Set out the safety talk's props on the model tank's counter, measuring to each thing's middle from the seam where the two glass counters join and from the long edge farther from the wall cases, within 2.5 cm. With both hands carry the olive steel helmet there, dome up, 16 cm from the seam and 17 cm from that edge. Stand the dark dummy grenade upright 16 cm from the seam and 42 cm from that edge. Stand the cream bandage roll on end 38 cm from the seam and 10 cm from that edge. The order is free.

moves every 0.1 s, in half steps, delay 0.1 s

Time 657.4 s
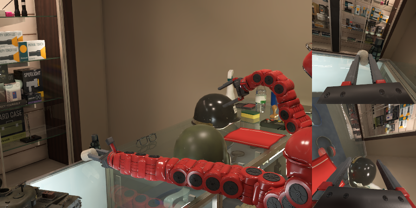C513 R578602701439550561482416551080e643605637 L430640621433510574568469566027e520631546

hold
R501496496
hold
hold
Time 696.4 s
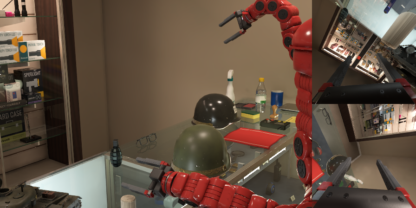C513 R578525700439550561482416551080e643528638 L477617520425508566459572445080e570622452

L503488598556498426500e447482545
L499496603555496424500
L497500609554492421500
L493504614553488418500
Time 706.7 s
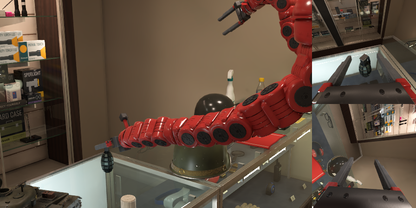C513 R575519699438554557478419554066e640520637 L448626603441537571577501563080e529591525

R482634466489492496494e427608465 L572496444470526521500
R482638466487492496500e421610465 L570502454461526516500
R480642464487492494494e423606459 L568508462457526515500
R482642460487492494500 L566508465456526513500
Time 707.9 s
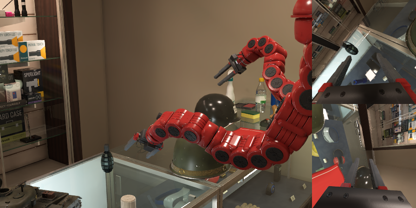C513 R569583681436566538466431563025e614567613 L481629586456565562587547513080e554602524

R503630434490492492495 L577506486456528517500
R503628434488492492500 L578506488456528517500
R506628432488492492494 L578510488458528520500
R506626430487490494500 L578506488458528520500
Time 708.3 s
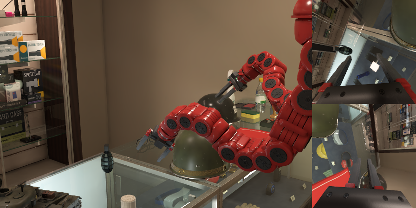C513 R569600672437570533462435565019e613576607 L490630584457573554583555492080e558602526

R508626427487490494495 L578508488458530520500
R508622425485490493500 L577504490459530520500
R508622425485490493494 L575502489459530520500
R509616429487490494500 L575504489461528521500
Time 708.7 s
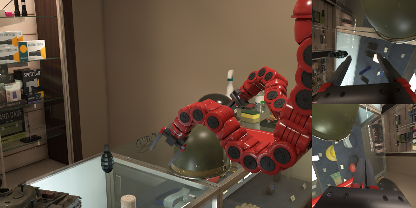C513 R570620662438574525456440567006e614586599 L502631583457579544575559469080e564603526

R510608434487490494500 L570502492464528520500
R510586446491492495500 L558502492470522515500
R508564458493494496500 L544502494477518511500
R505538472 L527500496485510508500
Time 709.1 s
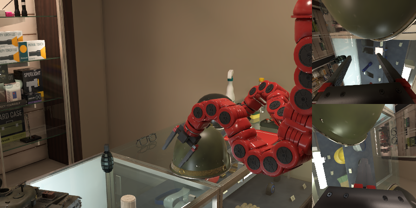C513 R571637652439577517451446569000e615594593 L512632582454581535563558448080e570604526

hold
hold
hold
hold
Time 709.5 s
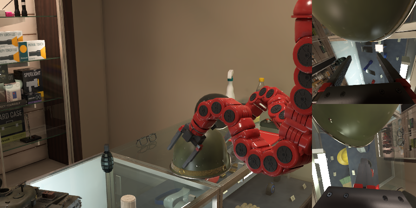C513 R571642649440578515449448569000e616597591 L515632581453582532558556442080e571604526

hold
hold
R502498501 L501500498
R504498501 L500500500
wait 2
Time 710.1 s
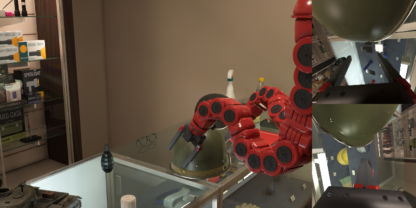C513 R571642649440578515449448569000e616597591 L515633581453582532558556441080e571604526

hold
hold
R494512485500502500500 L509514511500504500500
R488528473500506500500 L515530526500506500500
R477538461 L523540537500508500500
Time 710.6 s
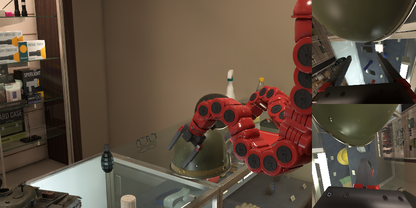C513 R572642649440578515449448569000e616597591 L515633582453582532558556441080e571604526

R472538457500506500500 L528538543e513514513
R472528459 L529524539502504501500e512510515
R476516465 L529516533
R480506472500502500500 L525508525
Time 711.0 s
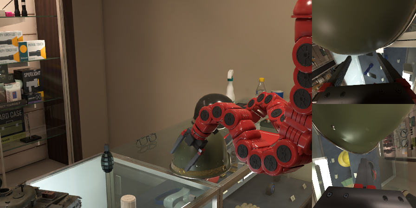C513 R568648644440578516451448570000e614599584 L519639588454582533556556439080e573606528

R482500477 L521502520
R487500483 L516500514
hold
hold
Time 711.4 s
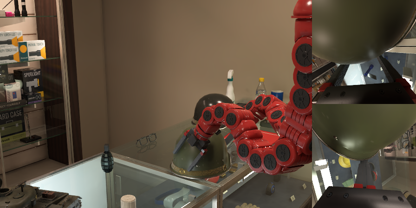C513 R566649641441579518452448571000e613600580 L521640590453582533556556439080e575606530

hold
R490486486 L513488511
R489474484 L513476511
R488458485 L513458511
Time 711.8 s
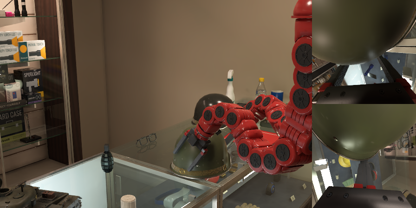C513 R566649641442579519453448571000e612600579 L521640591453582532556556439080e575606530

R489446484 L511446510
R489454482 L514452509
R489466484
hold
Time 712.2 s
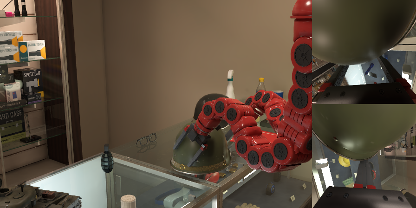C513 R566644641442579519452448571000e611597580 L521635591453582532556555439080e574604532

hold
hold
L514490509505504497500
L514490509
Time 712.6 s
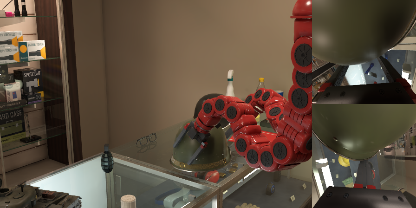C513 R566642642442579519452448571000e611596580 L521634591453583532557555439080e574603533

hold
hold
R478488472 L499486496
R466482457 L484480480
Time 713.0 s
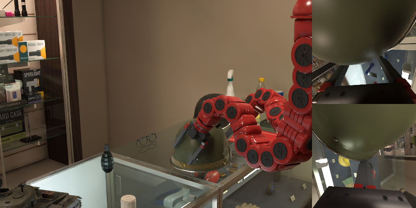C513 R566642641442579519452448571000e611596580 L521633591453583532556555439080e574603532

R444474435 L462472456
R427470415 L446470435
R412474399 L432472420
R404482390 L422480411
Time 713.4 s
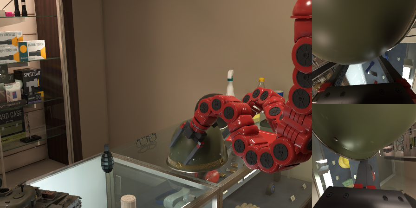C513 R561640636442579519453448571000e608595575 L516631585454583532556555439080e570602529

R399488386e470496418 L417486407e441496438
R398490383e474498422 L415488406e440496433
R398492382 L414490404
R398494382 L416490404
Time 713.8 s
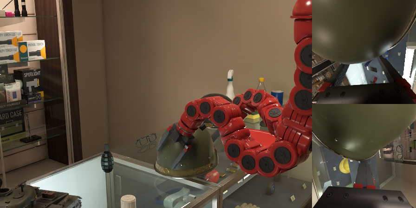C513 R547638622442579519452448571000e603594563 L503630571454583532556555438080e562602520

R398494382e477502437 L416492404
R400496382e477502444 L416494404
R402502385e477502448 L417502407
R407510389e477502454 L422510411
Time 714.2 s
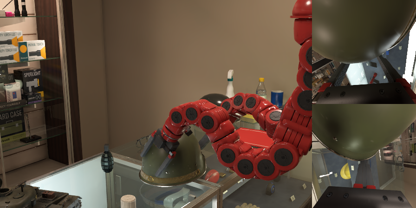C513 R533639607442579519452448571000e600593553 L489630556454583532556555438080e553601510

R419524401 L434522425
R436530420 L451530444
R458536442 L473534466
R477530463 L492530487
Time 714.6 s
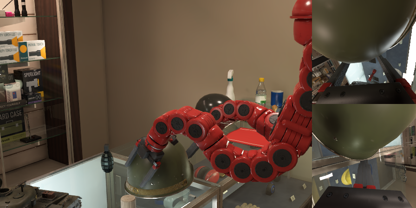C513 R521643593442579519452448571000e597594547 L477634543454583532556555438080e547602501

R489526475 L502522501
R493520483 L508524507
R492514485 L508524507
hold
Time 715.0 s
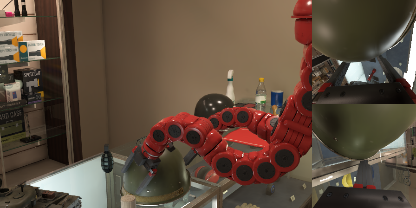C513 R519648590442579518452448571000e598597546 L475638540453582533555556438080e547604499

hold
hold
hold
hold
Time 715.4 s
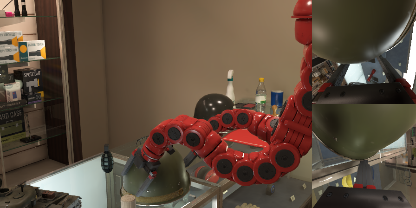C513 R519649590441579519453448571000e598598546 L475639540454582532555556438080e547604499

R502496494 L499502502
R511494504 L492496493
R518488515 L486484485
R526478523 L479466476
R530458531 L473442472
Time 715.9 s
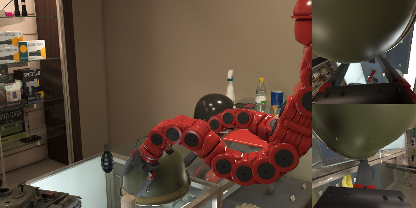C513 R520648591441579517452448571000e599598547 L473639539455583534556556439080e545603498

R531436534500500500529 L467422472
R529414539501498498500 L456408473
R525400544501498496540 L444398473
R515392549501498498540 L439404475
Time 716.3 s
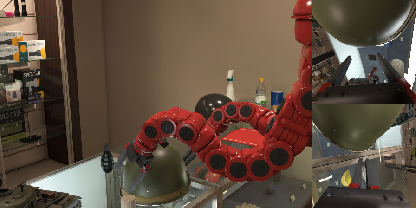C513 R523641595440579517452448571016e598595548 L469630535455582534556556439080e540598496

R503398547501500498540 L440412478
R499416542498500499535 L451426483
R495436534 L465444486
R497460522 L480466491
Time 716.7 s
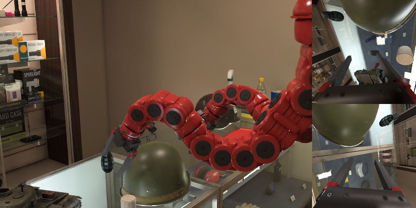C513 R524626603441579517451449570074e594587554 L459617532455582534556556439080e529587495

R499478510500500500500
hold
hold
hold
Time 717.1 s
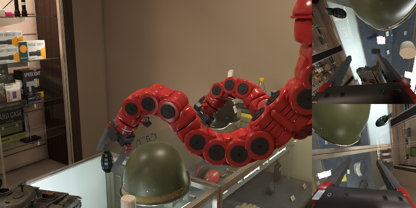C513 R524622605441579516451449571080e592585557 L456613531455582534556556439080e526584495

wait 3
R506498502 L504494501
L505494504
hold
hold
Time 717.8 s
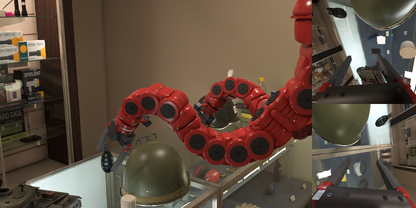C513 R524622605441579516451449570080e592585557 L456613531455582534556556439080e526584495

hold
hold
hold
hold
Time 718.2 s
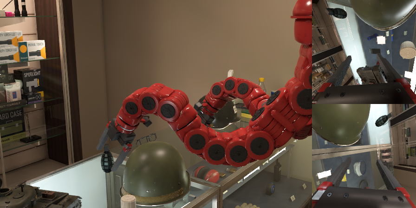C513 R524622605441579516451449570080e592585557 L457613531455582534556556439080e526584495

hold
hold
hold
hold
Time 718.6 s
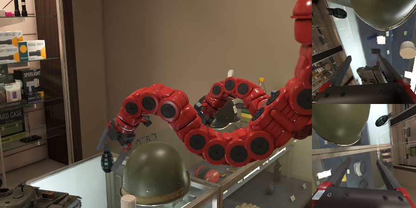C513 R524622605441579517451449570080e592585557 L457613531455582534556556439080e526584495

done
